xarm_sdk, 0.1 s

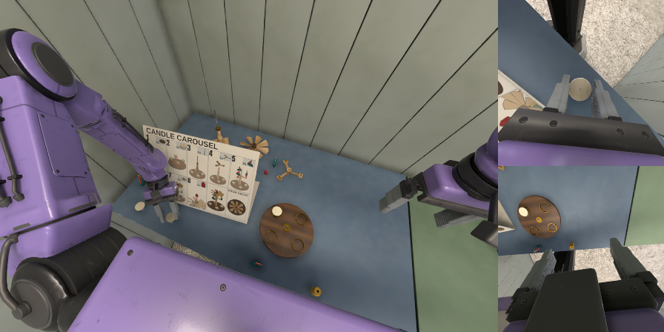R 338 -258 354, 0 0 -100, 0 -100 0, 94. L 242 353 70, -49 -28 -82, -50 86 1, 37. Base. Head 17 56. Camera 118 20 709, 53 16 -83, 29 -96 0
right.set_servo_cartesian([337.8, -257.7, 353.8, -180.0, -0.1, 0.1])
right.set_gripper_position(850)
left.set_servo_cartesian([242.0, 353.1, 69.9, 179.6, -34.7, -149.6])
left.set_gripper_position(333)
base.move(0.0, 0.0, 0.0)
head.move(17.0, 56.0)

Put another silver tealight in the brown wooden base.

right.set_servo_cartesian([337.5, -257.5, 353.9, -179.9, -0.1, 0.1])
left.set_servo_cartesian([242.8, 285.9, 73.8, 180.2, -34.8, -155.4])
left.set_gripper_position(288)
